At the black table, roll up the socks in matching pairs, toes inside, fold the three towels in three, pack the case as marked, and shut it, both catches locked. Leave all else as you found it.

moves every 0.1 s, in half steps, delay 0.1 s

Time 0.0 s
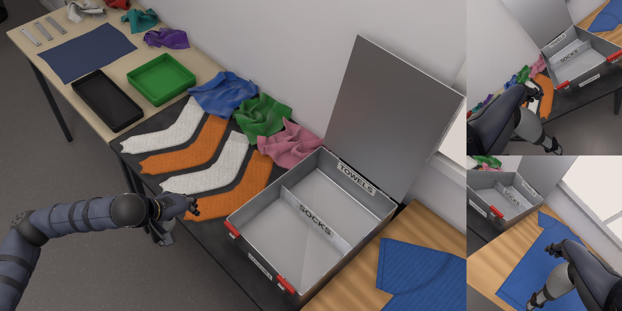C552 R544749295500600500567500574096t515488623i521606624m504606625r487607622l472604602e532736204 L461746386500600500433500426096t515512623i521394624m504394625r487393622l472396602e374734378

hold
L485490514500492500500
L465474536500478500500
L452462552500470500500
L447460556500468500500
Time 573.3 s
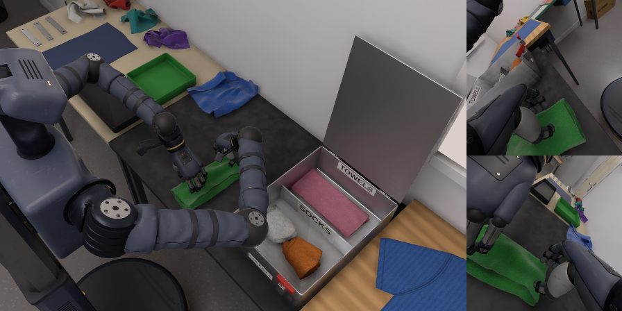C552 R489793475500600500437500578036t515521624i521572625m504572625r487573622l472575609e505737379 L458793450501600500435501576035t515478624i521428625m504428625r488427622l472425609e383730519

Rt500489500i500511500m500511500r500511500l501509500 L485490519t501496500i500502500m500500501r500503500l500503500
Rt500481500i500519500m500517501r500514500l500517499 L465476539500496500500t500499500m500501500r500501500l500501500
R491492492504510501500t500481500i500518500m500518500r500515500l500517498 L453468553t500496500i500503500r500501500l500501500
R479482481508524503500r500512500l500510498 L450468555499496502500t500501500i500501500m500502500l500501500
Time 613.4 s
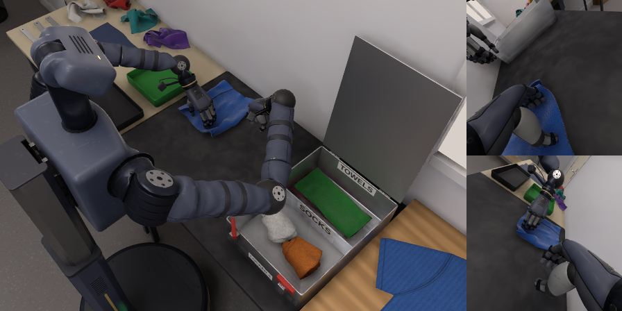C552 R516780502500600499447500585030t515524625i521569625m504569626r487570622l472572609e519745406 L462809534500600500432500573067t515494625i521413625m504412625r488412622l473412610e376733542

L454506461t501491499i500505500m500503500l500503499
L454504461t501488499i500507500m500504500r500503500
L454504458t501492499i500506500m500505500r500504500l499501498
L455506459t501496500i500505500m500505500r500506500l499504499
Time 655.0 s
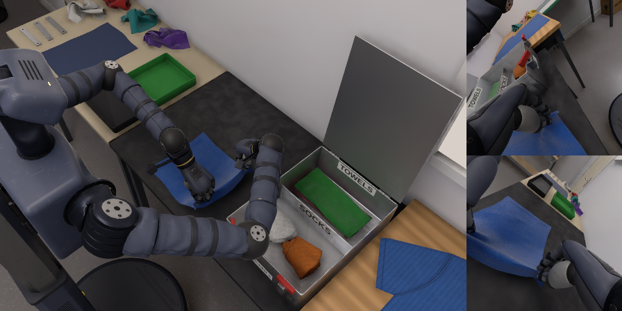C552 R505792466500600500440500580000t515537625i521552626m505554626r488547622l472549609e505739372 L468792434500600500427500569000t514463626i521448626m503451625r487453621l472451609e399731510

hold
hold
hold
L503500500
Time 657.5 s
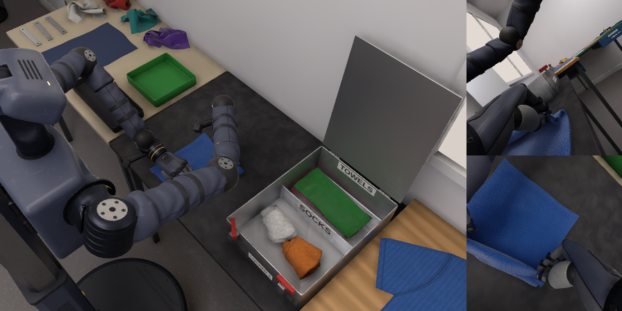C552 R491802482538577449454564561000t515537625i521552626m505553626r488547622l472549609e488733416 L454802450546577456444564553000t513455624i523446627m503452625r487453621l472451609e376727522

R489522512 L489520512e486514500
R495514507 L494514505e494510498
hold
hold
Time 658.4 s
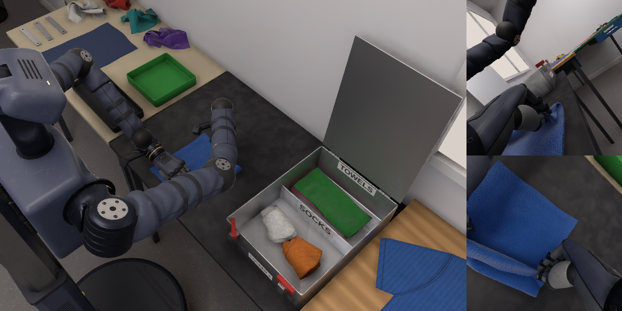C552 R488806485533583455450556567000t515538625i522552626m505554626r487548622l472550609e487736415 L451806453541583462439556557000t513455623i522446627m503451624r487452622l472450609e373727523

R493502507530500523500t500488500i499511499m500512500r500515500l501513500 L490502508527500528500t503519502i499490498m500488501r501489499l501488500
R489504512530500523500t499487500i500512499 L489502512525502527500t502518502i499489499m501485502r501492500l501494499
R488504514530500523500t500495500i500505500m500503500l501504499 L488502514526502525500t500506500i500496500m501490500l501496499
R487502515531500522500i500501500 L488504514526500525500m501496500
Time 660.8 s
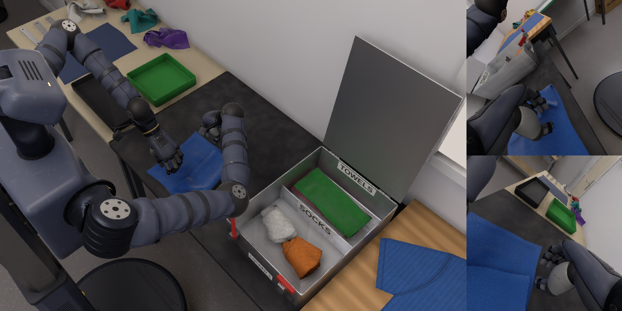C552 R476792499500600500440500580024t515527624i521566625m504567625r487567622l472569609e494741402 L439792466500600500427500569024t515473625i521434625m504433625r488433622l472431609e369704527

hold
hold
R504508488500498500500 L516506480500502500500t500496500i500504500m500504500r500504500l500504500
R505518475500494500500 L533512460t500493499i500503500m500501500
R508524467500492500500 L540516450500502500500t500497500m500502500
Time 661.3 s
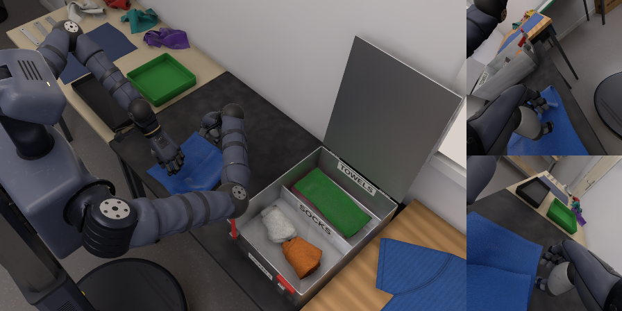C552 R477793497500600500439500579024t515527624i521566625m504567625r487567622l472569609e494742402 L441793463500600500428500569020t515471625i521436625m504435625r488435622l472434609e371705527

R508522467500492500500 L540514450500504500500t500494498i500503499m500502499
R507522469500492500500 L537514450t501488496i500507498m500504499
R503522471500492500500 L535516454t500499500i500501500m499500500
R502520480500494500500 L528520463500502497500t500498500i500501500m500500501
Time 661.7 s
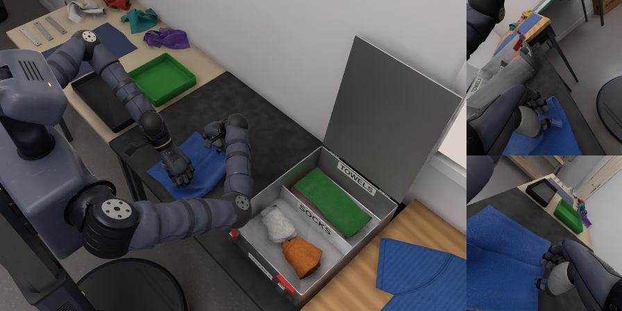C552 R479798490500600500435500576024t515527624i521566625m504567625r487567622l472569609e496744396 L449796453499600500429499571006t516461622i521441624m504438624r488437622l472435609e383711523

R502514490500496500500 L520526475501504498500t499508502i500497501
R502514494500496500500 L516528480
R501516496 L514528483500502500500
R499516494500498500500 L508524489
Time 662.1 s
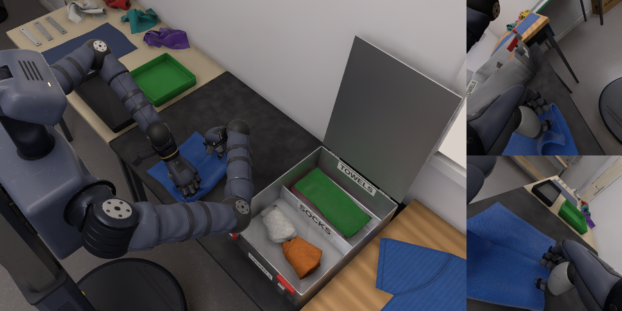C552 R479802488500600500432500573024t515527624i521566625m504567625r487567622l472569609e496746394 L454802447500600501430499572014t515467624i521438625m504437625r488437622l472435609e390717519

R499514494500496500500 L503520495e507512493
R501514496 L500520500e502508497
R500514500 L500520500
R499516502 L498520499
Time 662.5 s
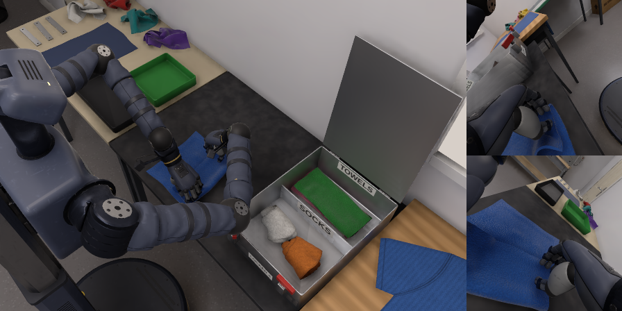C552 R479805487500600500431500572024t515527624i521566625m504567625r487567622l472569609e495747393 L455806446500600500431500572015t515468624i521438625m504437625r488437622l472435609e393720517

R499516502 L500518500
R498516499 L500512500
R501514498
Rt500503500r500495500l500495500 L498504499i500499501
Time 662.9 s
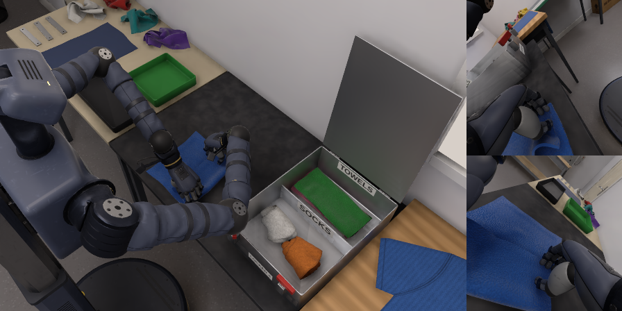C552 R479808487500600500431500572024t515527624i521566625m504567625r487567622l472569609e494749394 L455809446500600500431500572015t515468624i521439625m504439625r488437622l472435609e393722517

Rt500507499i500498500m500499500
R500502500m500498500 Lt500501501i501498501m500498501
Rt500504499l500498500
Rt500501500r500498500l500498500
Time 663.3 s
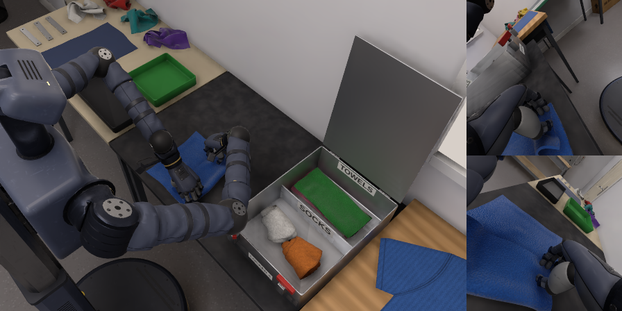C552 R479809487500600500431500572018t515533623i521565625m504565625r487562622l472564609e493749394 L455809446500600500431500572015t515469624i521439625m504439625r488437622l472435609e393722517

Rt500499500 Lm499498501
Rt500498500 Li500497500
R505502503l500499500 L496504502
R511502508500502500500i500501500 L493504503m500497501
R515502510t500498500 L491504506t501501500
R515502510t500499501 L491506506
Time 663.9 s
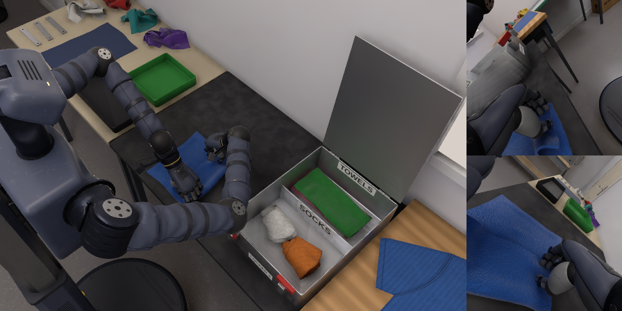C552 R480809488500600500431500572018t516531623i521564625m504565625r487560622l472562609e493749395 L454809446500600500431500572015t515468625i521437625m504437625r488437622l472435609e392722517

R515500510t499499501 L491506506t501502500i500499501
R515500510500502500500t499499501 L491504506
R515502510 L489504505t501503500i500500501m500500501
R513502509 L491506506i500501500
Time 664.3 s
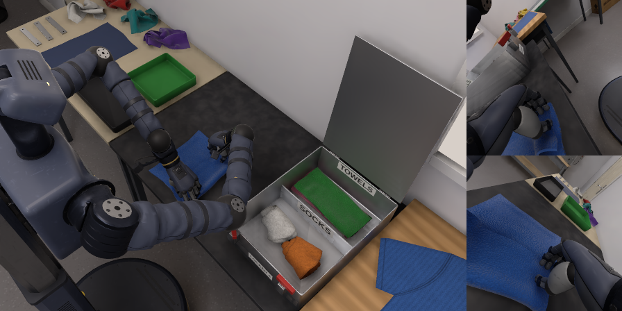C552 R482809489500600500432500573019t516531624i521565625m504565625r487560622l472562609e493748397 L453809447501600500431500572016t515468624i521436626m504436626r488437622l472435609e391722518

R510502507 L492506504m500501500
R504502505 Lt501502501
hold
hold
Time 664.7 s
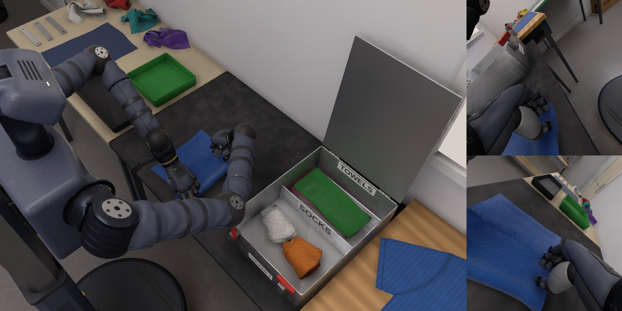C552 R484809491500600500432500573020t517530624i521565625m504564625r487560622l472562609e492748398 L452809448501600500431500572017t515469624i521437626m504437626r488437622l472435609e390722518

R502484501 L497486500m501500500
R499466504 L495468504t502502501
R484454516500502500500r500499500e511478505 L483454525t501501500i500500499
R467452526500504500500t499497500i500501501m500502501r500507500l500507500 L466452545500498500500t500499500
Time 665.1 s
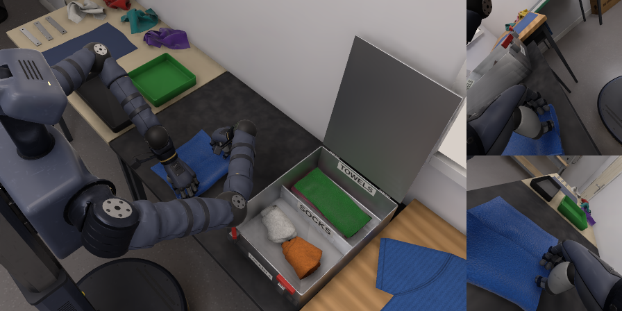C552 R484804491500600500432500573020t516530624i521565625m504564625r487560622l472562609e493747398 L451804448500600500431500572018t516471625i521437626m505437626r488437622l472435609e389720519

R460452533500506500500 L457450555m499500500
R460454533 L458454554500498500500t499499500e443438526
R476470520500502500500 L476472534
R494490505 L493490510i500500501
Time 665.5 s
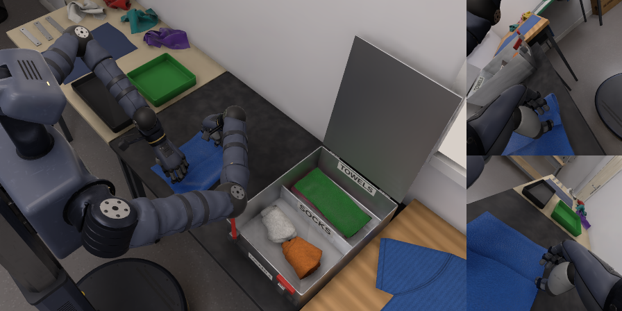C552 R476794498500600500434500575024t515527624i521566626m504566626r487567622l472569609e493742402 L443794460501600500430500571017t515469625i521438625m504437626r488437622l472435609e378708525

L501500498499500502500
hold
L500500500
hold
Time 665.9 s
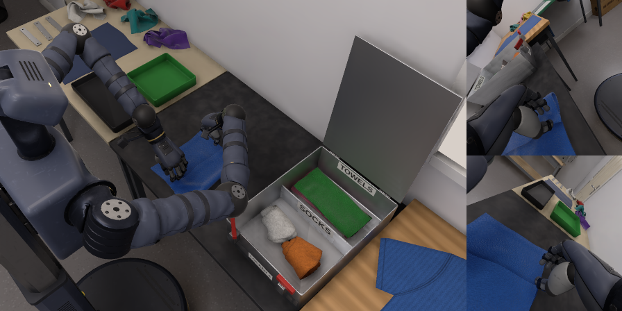C552 R476794498500600500435500576024t515527624i521566626m504566626r487567622l472569609e493742403 L443794460500600500430500571017t515469625i521437626m504437626r488437622l472435609e376706525

hold
R484512523t500497500i500503500m500503500r500503500l501503500 L479512530500502500500t500506500i500493500m500493500r500493500l500493500
R467524548 L459524559500504500500e436508514
R453530560 L450530575500504500500e411530516
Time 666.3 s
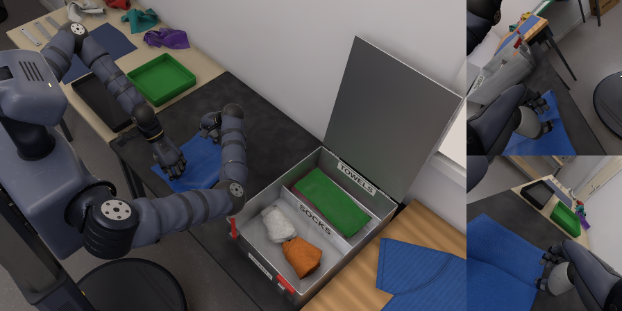C552 R474796501499600500435499576027t515526624i521568626m504568626r487569622l473570609e492742405 L440796464500600500430500572024t515472625i521434626m504433626r488433622l472431609e375706526

R455532561l500501500 L448534571500504500500e413538510
R464542548 L460542555
R478548531e459496542 L475550536
R491540516e476490527 L490540518
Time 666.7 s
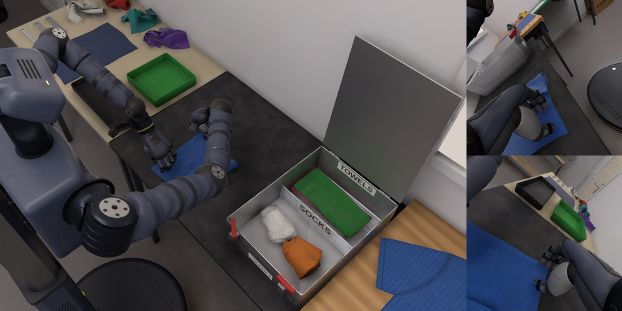C552 R465804512500600500434500575030t515524624i521569626m504569626r487570622l473572609e480743417 L430804477501600500432501573030t515475625i521431626m504430626r488430622l472429609e358712528

R501524506 L498526506
R500516500 L500516500
R498514499 L498514499
R498508499 L498510499
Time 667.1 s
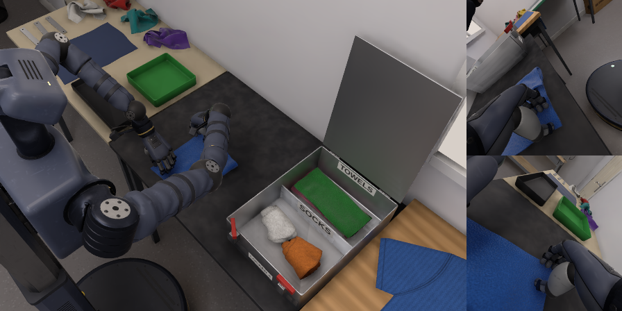C552 R465809514500600500435500576030t515524624i521569626m504569626r487570622l473572609e476742421 L430809478500600500432500573030t515475625i521431626m504430625r488430622l472428609e357716527

Rm500501500
hold
Rt501500500 Lt500500499i500499500
Rt501505500i500495500m500496500r500496500l500496500 Lt500493500i500505500m500504500r500505500l500504500
Ri500494500m500495500r500495500l500495500 Lm500505500r500506500l500505500
Rt501505500i500494500m500495500r500495500l500495500 Lt500495500i500506500m500505500r500506500l500505500
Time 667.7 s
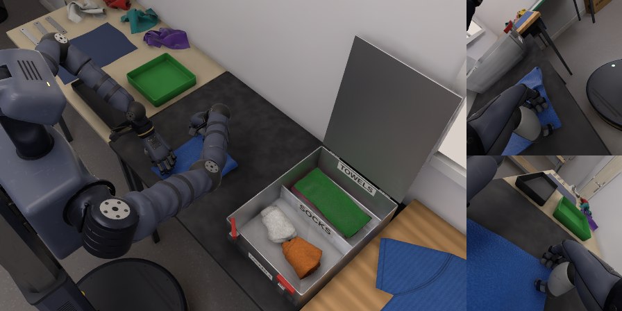C552 R464809514500600501435500576029t514525624i521568626m504568625r487569622l473571609e476742421 L430810478501600500432500573028t515474624i521432626m504432625r488431622l472429609e357717527

Rt500505500i500493500m500495500r500495500l500495500 L499506502t500494500i500506500m500505500r500506500l501506500
Rt500505500i500494500m500495500r500495500l500495500 Lt500494500i500506500m500505500r500506500l501506500
Rt500505500i500493500m500495500r500495500l500495500 Li500506500m500505500r500506500l500506500
Rt500505500i500493499m500495500r501494500l500495500 Lt501494499i500506499m500505500r500506499l500505500
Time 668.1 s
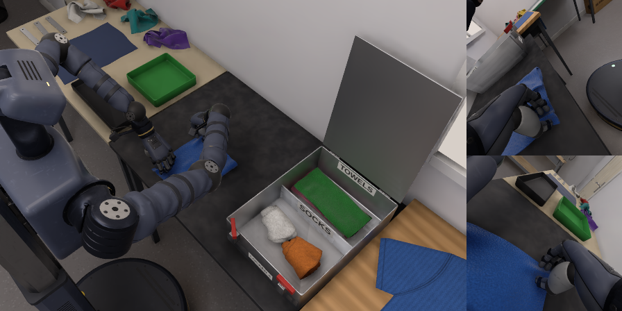C552 R464809514500600501435499576015t515530625i521560626m504561625r487562622l473564609e476742421 L430809478501600500432501573013t514467625i521439626m504438625r488440622l473437609e357717527

Rt500506500i500493499m500495500r501494500l500495500 Lt501494499i500506499m500505500r500506499l500506500
Rt500506499i500493499m500495500r500494500l500495500 Li500506500m500505500r500506500l500506500
Rt500507499m500495500r500495500l500495500 Lt500495500m500505500r500505500l500506500
Ri500494499m500495500r500495500l500495500 Lt500494500i500506499m500505500r500505500l500506500
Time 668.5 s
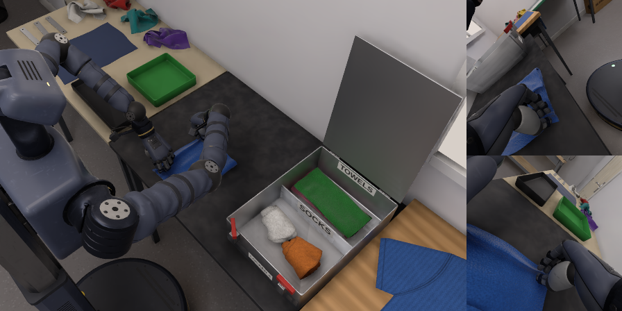C552 R464809514500600501435500576004t515535625i521553626m504555625r488555622l472557609e476742421 L430809478501600500432500573004t515463625i521445626m504444625r487447622l472445610e357717527

Rt500502499i500496499m500495500r500494500l500494500 Lt500498499i500501499m500506500r500504500
Rt500502499i500498499m500494499l500495500 Lm501507499
R503508500t501511497i500494498m500498498 Lt501489497i500506498m501503498
Rt502523492i499489495m500496497 Lt502477492i499512496m501504497
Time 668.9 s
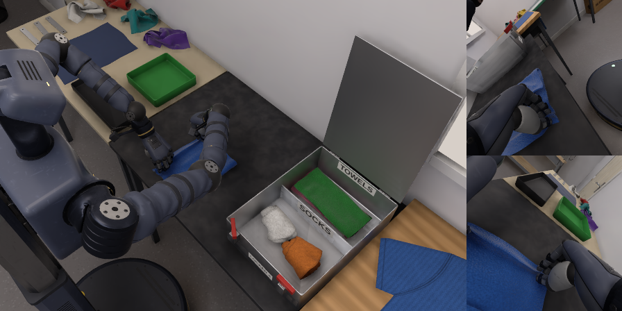C552 R464809514500600501435499576002t515533625i521550626m504550626r487548622l472551610e476742421 L430809478501600500432500573003t514465625i521446626m504449626r487452622l472450610e357716527

Rt504534486i498484493m501494496 Lt504466486i499518493m500507495
Rt504535484i497482491m501493496 Lt504464483i498520491m500509495
Li496518492
Li493514494
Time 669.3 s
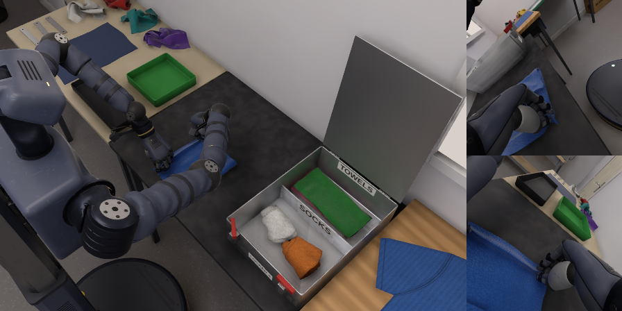C552 R464809514500600500435500576000t515536625i522551626m504550625r487547622l472549609e476742422 L430810478501600500432500573000t514461625i526450625m503447625r487452622l472451610e357716527

Li496516492
hold
Li494515493
hold
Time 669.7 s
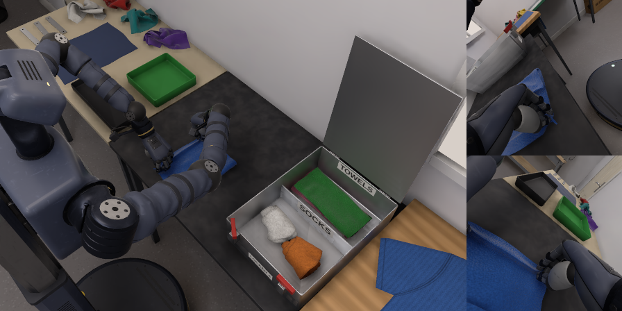C552 R465809514500600501435500576000t515537625i522551626m504550625r487547622l472549609e476742421 L430810478501600500432500573000t512460624i524450625m502447625r487452622l472451610e357717527

hold
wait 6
R505492493503502502500e526492484 L505492493507500507500e520492499
R510480485505504506500 L512480486514500515500e537486499
R519474479509504508500 L519474479519500518500e554484496
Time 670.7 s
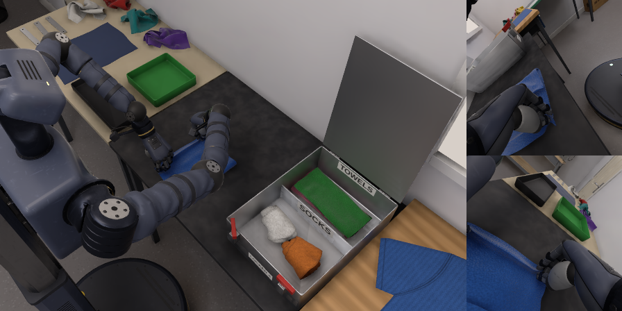C552 R465808513499600502435498576000t515538624i523551626m504550625r487547622l472549609e478742420 L430808478497600503432496573000t512460624i523450625m502447625r487452622l472451610e358716527

R521472473510502510500 L523472474519500518500e562476495
R523472470510500507500 L523472470520500516500
R524476468510500507500 L527474468520500516500
R528480466509500508500 L530480465519500515500
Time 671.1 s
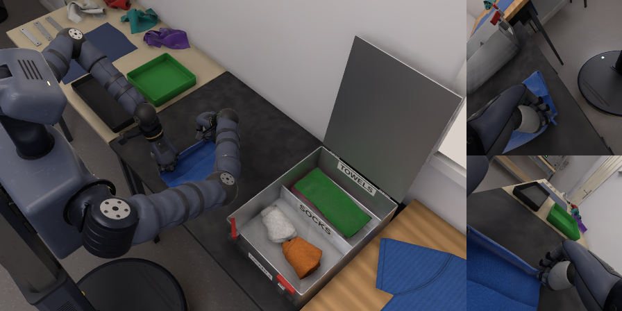C552 R469802508494599509437489577000t515538624i523551626m504550625r487547622l472549609e487742411 L434803473484597517434477571000t512460624i523450625m502447625r487452622l472451610e371711526

R531484463509500508500 L532484461517500517500
R532488461509498508500 L533488460517500517500
R533492460509498508500 L533492460517500517500
R532498461509500508500 L532498461520500516500
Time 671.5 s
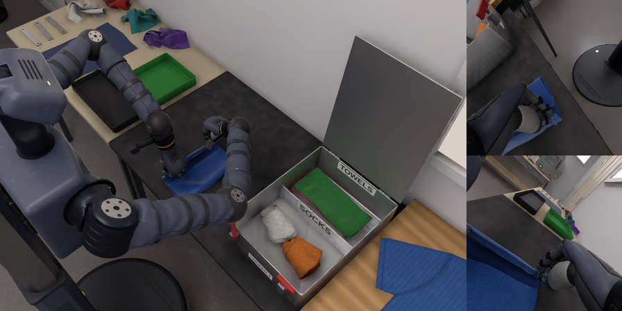C552 R476799500487598516437480575000t515538624i523552626m504550625r487547622l472549609e493744400 L441799465472591530438460567000t512459624i523450625m502447625r487452622l472451610e389709520

R531502463509500508500i496480491 L532502461520500516500
R530506465507500507500e513510460 L531506463519500515500
R527510468508500506500 L528510466516500516500e557530450
R524514473507500505500 L523514470512502511500
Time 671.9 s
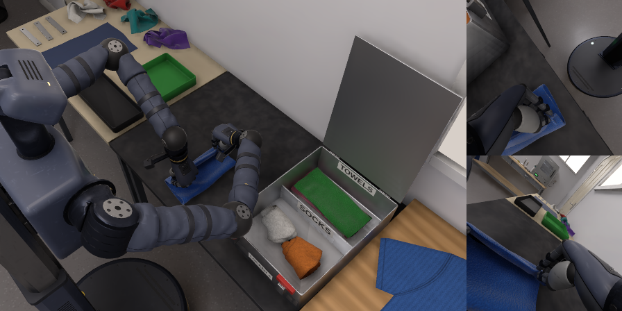C552 R482800493482596522439472574000t515538624i523551626m504550625r487547622l472549609e496747391 L447800458462582542444443560000t512459624i523450625m502447625r487452622l472451610e407709509

R519518477 L517518475507502505500
R514520480 L514520480503500502500
R510520485 L510520485
R507512493 L506514492
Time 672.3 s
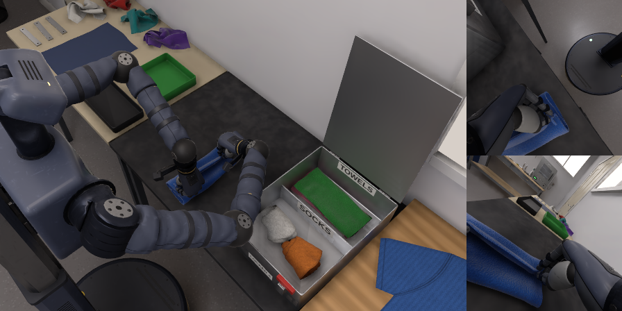C552 R486803488481595524439469573000t515538624i523551626m504550625r487547622l472549609e496750386 L451803453458578545447438558000t512459624i523450625m502447625r487452622l472451610e414715502

hold
hold
hold
hold
